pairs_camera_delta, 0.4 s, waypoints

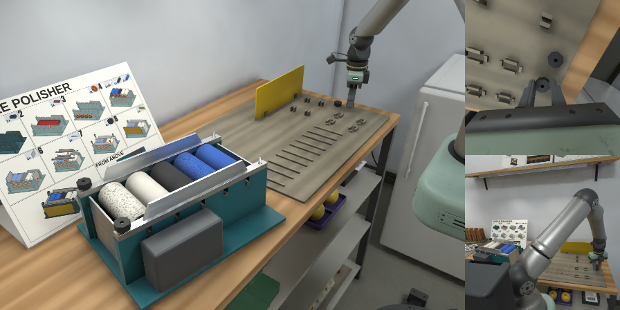R 412 -184 1362, 0 86 52, 25 -50 83, 25. Base. Camera 1408, 0 -86 -52

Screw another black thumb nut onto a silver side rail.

position x=-112 y=+2 z=-119 rotation rx=+0.0 ry=-14.6 rz=-9.3 grip=-10 | base forward=+0 left=+0 turn_left=+0.0
